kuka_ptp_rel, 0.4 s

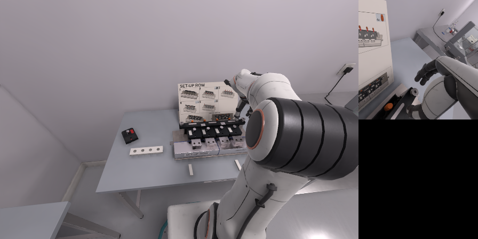R joints 22 5 104 -54 62 55, 551 -302 965, 1 0 -100, 25 -97 0, 72, tips 21 20 177, 34 113 178, 9 113 178, -14 58 93, -30 55 84. Torso joints 383. Base. Head -6 42. Camera 24 147 1457, 74 -8 -67, -10 -99 0

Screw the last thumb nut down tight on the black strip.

PTP_REL {A1 0.89, A2 -4.77, A3 1.31, A4 0.61, A5 -0.13, A6 -4.25}
GRIP(81.8)
SET_index({index_x -0.1, index_y 1.2, index_z 0.0})
